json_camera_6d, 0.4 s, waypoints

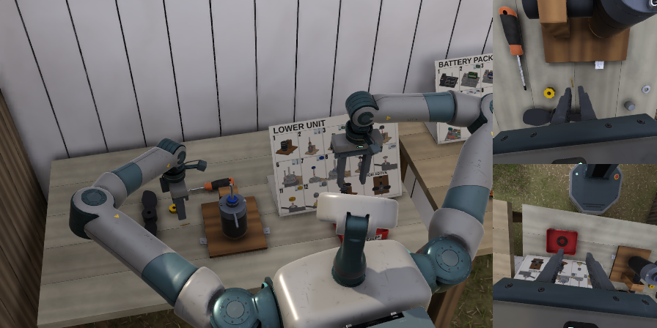R 295 46 1625, 3 71 70, -98 14 -11, 54. L -205 154 1817, 3 72 70, 29 66 -69, 17. Camera 2287, -3 -71 -70
{"right": {"position": [0.295, 0.046, 1.625], "rotation": [0.179, 0.688, -0.703, -0.983, 0.144, -0.109], "gripper": 0.054}, "left": {"position": [-0.205, 0.154, 1.817], "rotation": [0.956, -0.227, 0.186, 0.291, 0.661, -0.691], "gripper": 0.017}}

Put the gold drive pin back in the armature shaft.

{"right": {"position": [0.295, 0.046, 1.625], "rotation": [0.179, 0.688, -0.703, -0.983, 0.144, -0.110], "gripper": 0.054}, "left": {"position": [-0.217, 0.171, 1.838], "rotation": [0.955, -0.229, 0.188, 0.294, 0.666, -0.685], "gripper": 0.017}}
